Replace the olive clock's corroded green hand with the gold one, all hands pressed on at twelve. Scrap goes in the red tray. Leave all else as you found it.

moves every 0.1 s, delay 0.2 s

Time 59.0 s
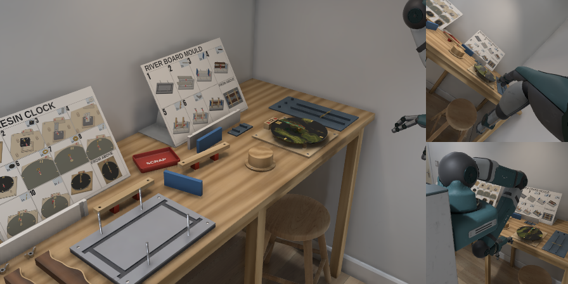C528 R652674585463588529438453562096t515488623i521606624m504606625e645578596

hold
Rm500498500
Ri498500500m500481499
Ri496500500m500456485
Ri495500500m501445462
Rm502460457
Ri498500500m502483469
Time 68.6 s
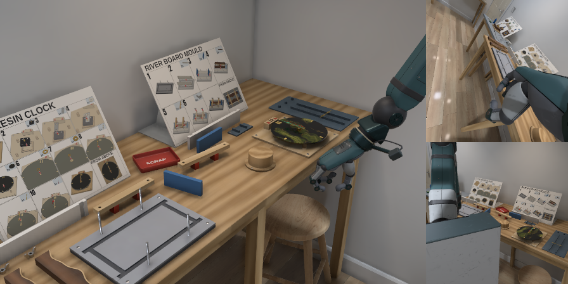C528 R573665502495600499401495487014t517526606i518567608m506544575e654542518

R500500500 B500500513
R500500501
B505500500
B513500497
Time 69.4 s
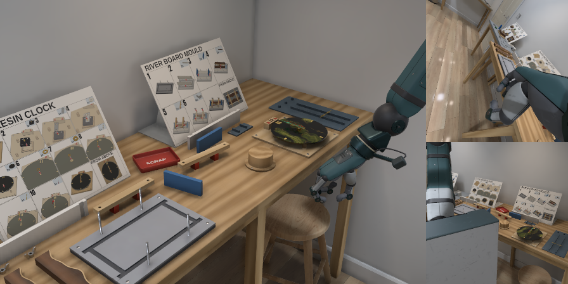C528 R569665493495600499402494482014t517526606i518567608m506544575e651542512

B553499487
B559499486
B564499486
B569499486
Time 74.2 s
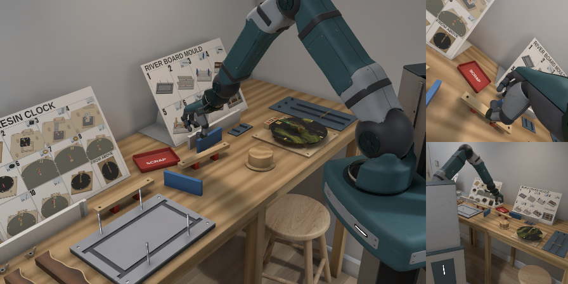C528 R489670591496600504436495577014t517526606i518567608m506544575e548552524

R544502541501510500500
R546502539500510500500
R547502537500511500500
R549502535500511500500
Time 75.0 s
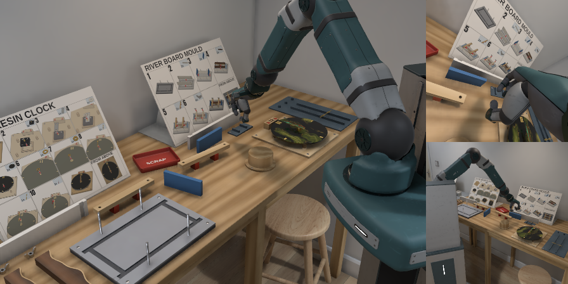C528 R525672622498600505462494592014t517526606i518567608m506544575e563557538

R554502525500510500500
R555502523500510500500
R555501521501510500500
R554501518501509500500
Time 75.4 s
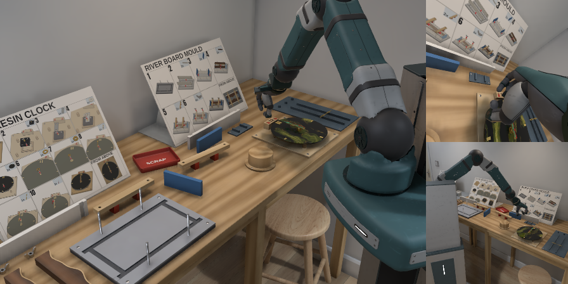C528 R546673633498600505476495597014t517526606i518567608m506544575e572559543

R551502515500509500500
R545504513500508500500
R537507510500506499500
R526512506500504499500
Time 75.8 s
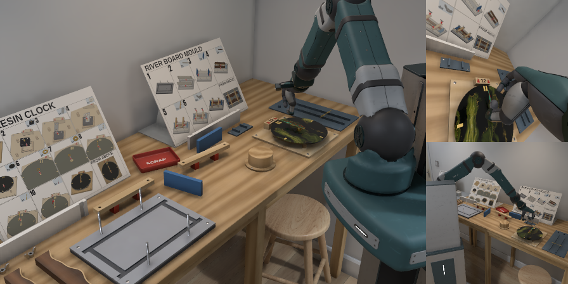C528 R567674641499600505490495599014t517526606i518567608m506544575e581561546

R516516503
R508516501
R504512501
R501506500
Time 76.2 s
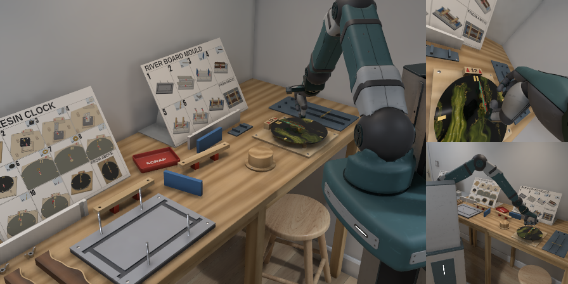C528 R576679643500600505494495600014t517526606i518567608m506544575e585565549

hold
hold
hold
hold
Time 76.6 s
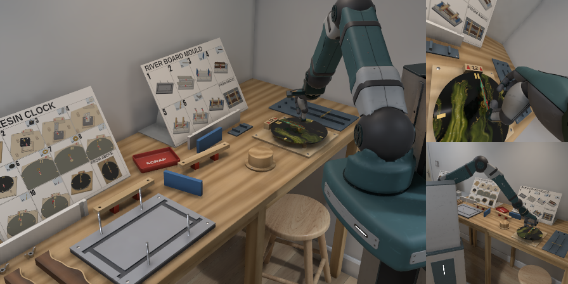C528 R577681643500600505494495600014t517526606i518567608m506544575e585567550

hold
R500500500
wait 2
R501509500500501501500
R502517500
R502519500
R501515500501500500500
R501510500
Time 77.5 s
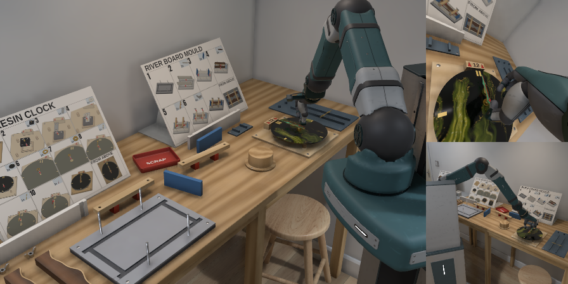C528 R577686643499600505495495600014t517526606i518567608m506544575e586569552

R500507500
R500504500
R500502500
R500501500
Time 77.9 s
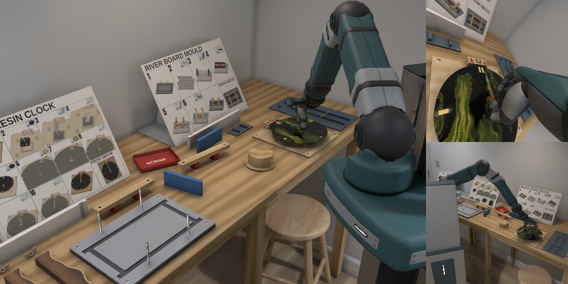C528 R577690643499600506495494600014t517526606i518567608m506544575e586573553

R500501500t500505500i500495500
hold
Ri500495500
Ri501495500
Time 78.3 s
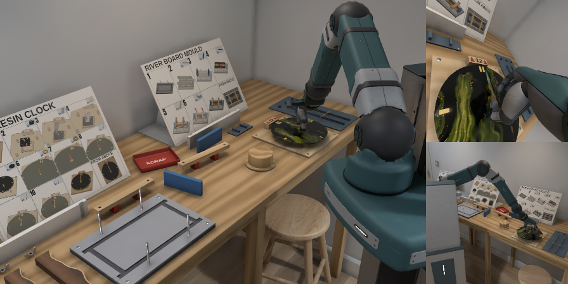C528 R577690643499600506495494600011t517528607i518565608m506544575e586573554

Rt501502500i501495500
Ri501495500
Rt500503500i500495500
Rt500503500i500495500
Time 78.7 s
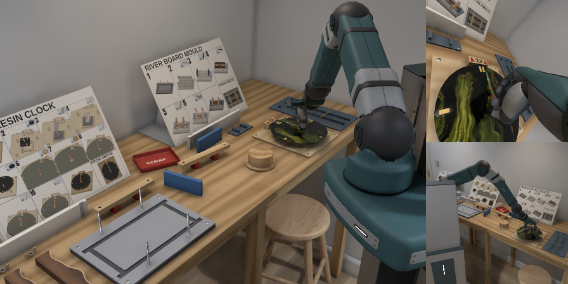C528 R577690643499600506495494600004t518532607i519559608m506544575e586573554

Rt500504500i501495500
Ri501496500
Rt500499499i500499499
Rt500501498i500498498m500500498
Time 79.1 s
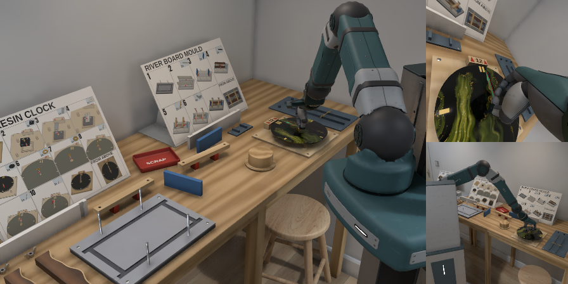C528 R577690643499600506495494600000t518535607i519553609m506544575e586573554

Rm500500497
Rt500502499i500498499m500500497
Rt500501500m500500497
Ri500498499m500500497
hold
Rt500501500m500500498
R500498499
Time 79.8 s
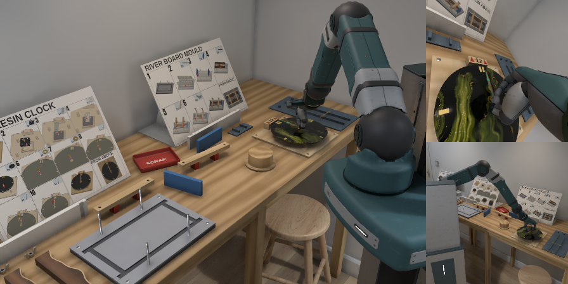C528 R577690643499600506495494600000t518536606i519552607m506544570e586573554

R500497499
R500494500i500498499
R500494499
R501494494
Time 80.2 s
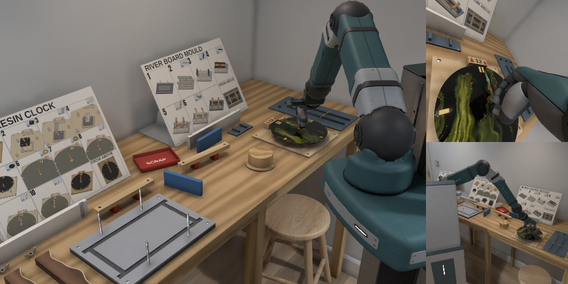C528 R577690643499600506495494600000t518537606i519552607m506544568e586573553

R501496488
R502498482t500502499
R502501477
R503504476
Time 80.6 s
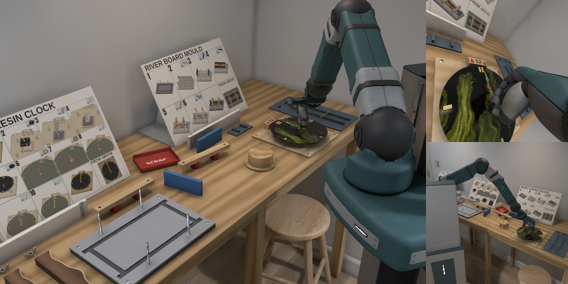C528 R578688640500600506495494600000t518536606i519551607m506544568e586570552

R502507478
R501512486
R501515494
R501514498
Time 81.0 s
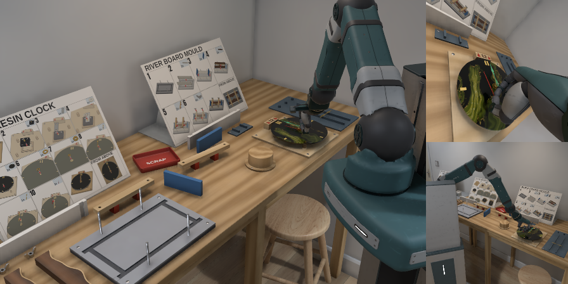C528 R579690631500600506496494600000t518537606i519552607m506544568e586566550

R500509500
R500504500
hold
hold
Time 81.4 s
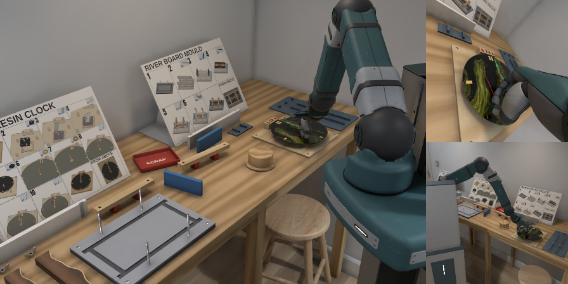C528 R579694630500600506496494600000t518537606i519551607m506544568e586569551

Rt500501500i500499500
Rt500500501i500500501
Rt500498500i500502500
Rt500495500i499505500
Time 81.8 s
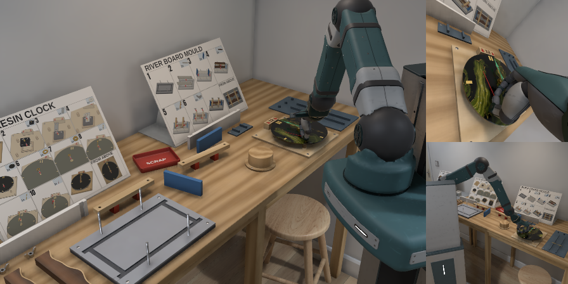C528 R579694630500600506496494600000t518537606i519551607m506544568e586569551

Rt500491502i498512500m500500502
Rt500490503i498513501m500499503
Rt500491502m500499503
R500502499t500492501i500503500m500500502
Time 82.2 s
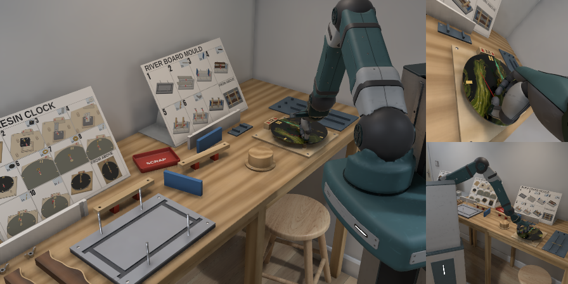C528 R579694630500600506496494600004t518532605i518559607m506544569e586569551

Rt500494501i500502501m500500502
Rt500496501m500500502
Rm500500502
Rt500498501i499501501m500501502
Rt500499501
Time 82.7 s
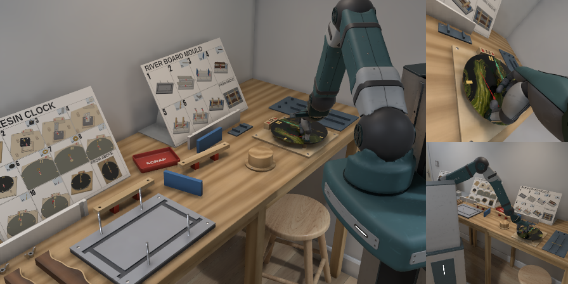C528 R579694630500600506496494600013t517526605i518563607m506543573e586569551

hold
R500500500t500500501
R500496500t500495502i499506501
R500490501i499507500
R500484502t500497501i499506500
R500484507t500503500
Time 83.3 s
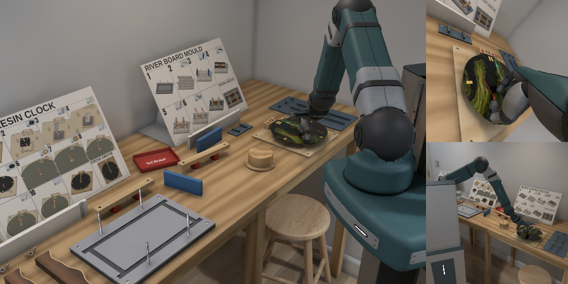C528 R579693630500600506495494600016t517523607i517566608m506544574e586568551

R499487514t500505499i500499499
R498493520t500504499i500497499
R498498522
R498500522
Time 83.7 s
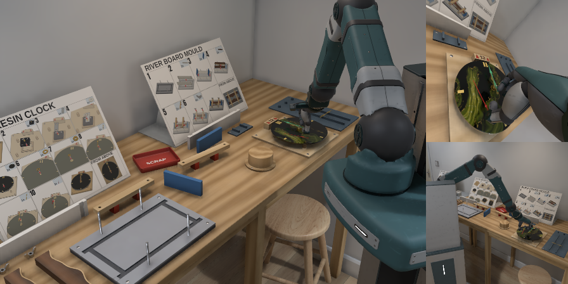C528 R578687634500600506496494600017t517525607i517570608m506544574e586566549

R498502519
R498505513
R499508506
R500507503
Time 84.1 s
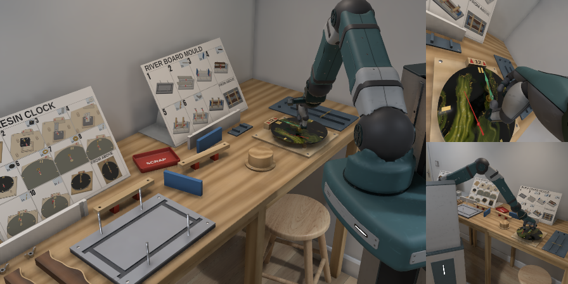C528 R578688642500600506495494600015t517526606i517568607m506544574e586570552

R500506501
R500504500
hold
R500501499
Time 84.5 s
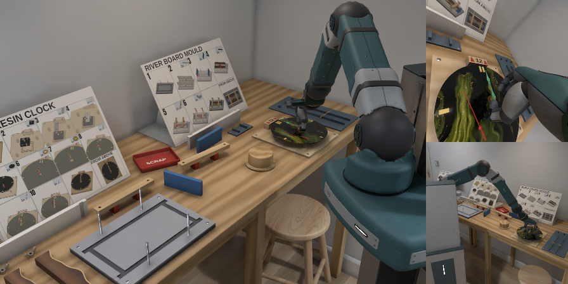C528 R577691643499600506495494600015t517526606i517568607m506544574e586573554

Rt500502500i500495500
R500501500
Rt500502500i500495500
Rt500503500i500495500
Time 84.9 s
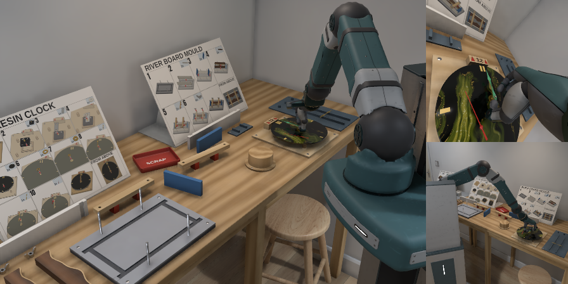C528 R577691643499600506495494600012t517527606i517565608m506544574e586574554

Ri501495500
Rt501503500i501495500
Rt501503500i501495500
Rt500504500i500495500
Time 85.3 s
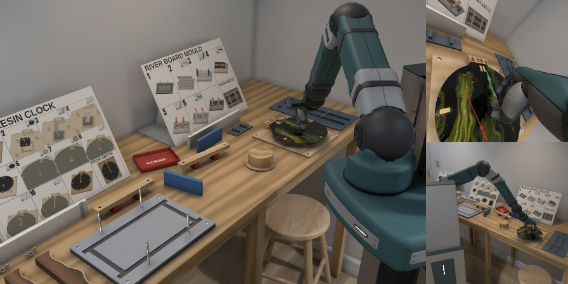C528 R577691643499600506495494600006t517531607i518559608m506544574e586574554

Rt500504500i500495500
Rt500504500i500501500
Rt500500499i501498499m500500499
Rt500500498i501497498m500500497
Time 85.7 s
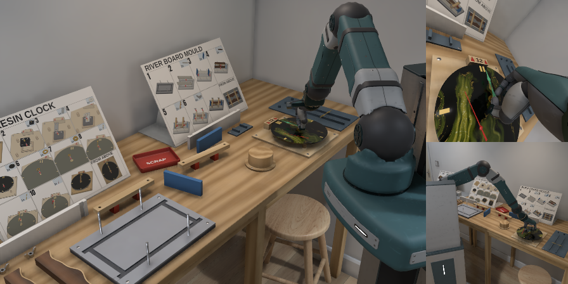C528 R577691643499600506495494600001t518534607i518556609m506544574e586574554

Rt500501498
Rt500501499m500500497
Rm500500497
Rm500500497
hold
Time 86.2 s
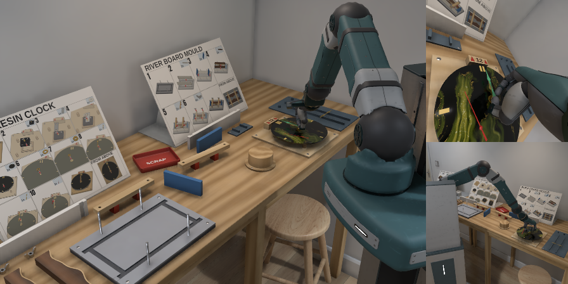C528 R577691643499600506496494600000t518535606i519555608m507544571e586574554

R500500499
R500499499
R500497499
R500495499
R500493500t500501500i500497499
R500491500
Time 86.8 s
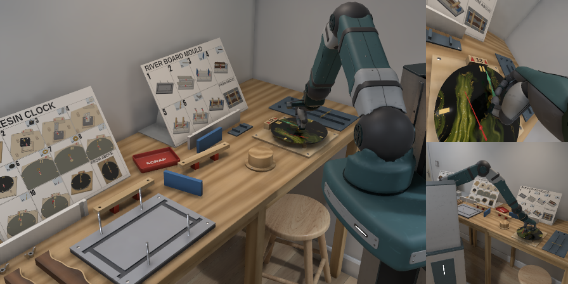C528 R577691643499600506496494600000t518535606i519555608m507544569e586573554

R500490500
R500489500t500502499i500497499
R500489500
R500491500
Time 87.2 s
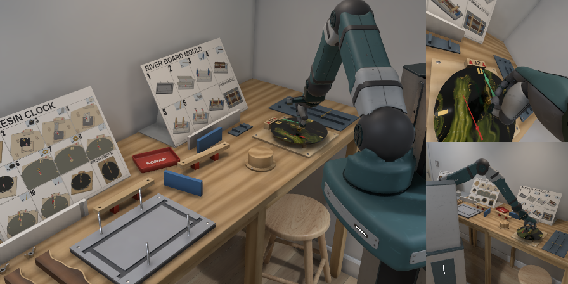C528 R577687643500600506495494600000t518535606i519554608m507544568e586571553

R500494500
hold
hold
hold
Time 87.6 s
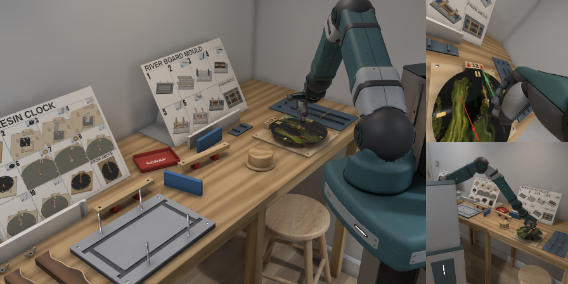C528 R577684643500600506495494600000t518535606i519554608m507544568e586569551

R499488500
R496478499
R481476495500497500500
R465483491500494500500
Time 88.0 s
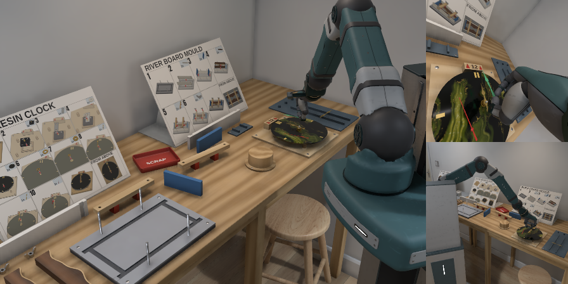C528 R577681643499600506495494600000t518535606i519554608m507544568e586568551

R452490487500491500500
R447495485500490500500
R445498482499490500500
R445498480499490500500
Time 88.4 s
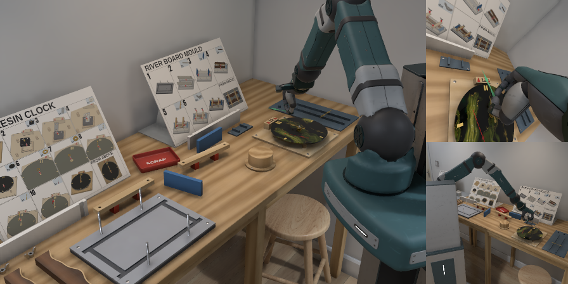C528 R562675639499600506486494599000t518535606i519554608m507544568e581562546

R445499478500490500500
R446499476500490500500
R447498474500490501500
R448498472500490501500
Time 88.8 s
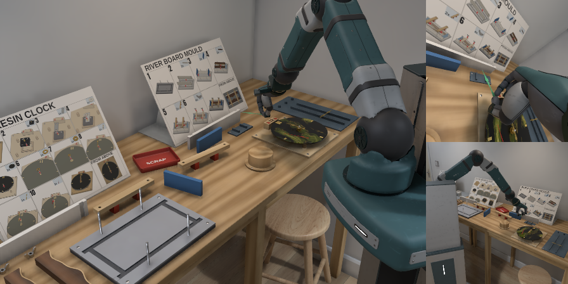C528 R541674631499600506472494596000t518535606i519554608m507544568e571560543

R449498470500490500500
R450498467500490500500
R451498466500490500500
R452498464500490500500
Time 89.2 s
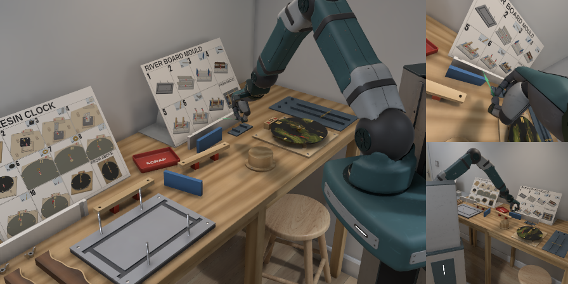C528 R520673619498600505458494591000t518535606i519554608m507544568e563558538

R453499462500490500500
R455499461500490500500
R457498459499489500500
R457498459500489500500
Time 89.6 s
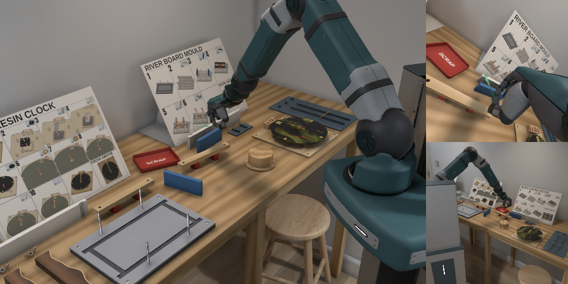C528 R501673605497600505445494584000t518535606i519554608m507544568e555556532

R455502465501488499500
R452506477502486497500
R453511498503486496500
R458513515505488495500
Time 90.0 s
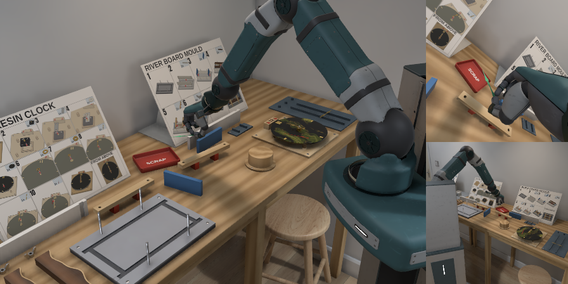C528 R484673590497600506432494573000t518535606i519554608m507544568e547555526

R466514524505490495500
R472512524505491496500
R477510521505493497500
R481508518504494497500
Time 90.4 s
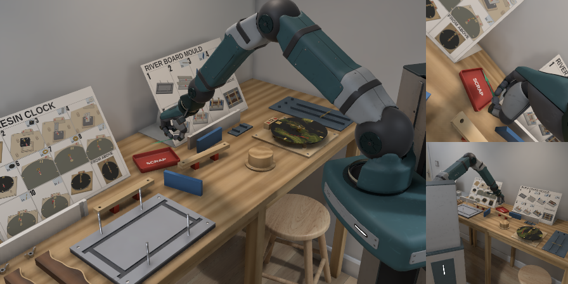C528 R468678596504599512420496560000t518535606i519554608m507544568e538566529

R486506515503496498500
R490504511502497499500
R495502506
hold
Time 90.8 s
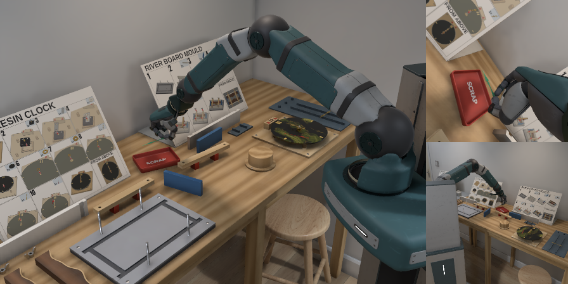C528 R461681603506598517416496554000t518535606i519554608m507544568e534576532

hold
hold
R500508500
R499517501
R499523501
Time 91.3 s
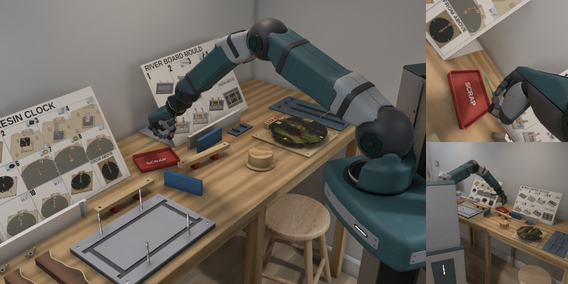C528 R460682604506598517415496553000t518535606i519554608m507544568e534578533

R500524501
R500522500
R500518500
R500514500
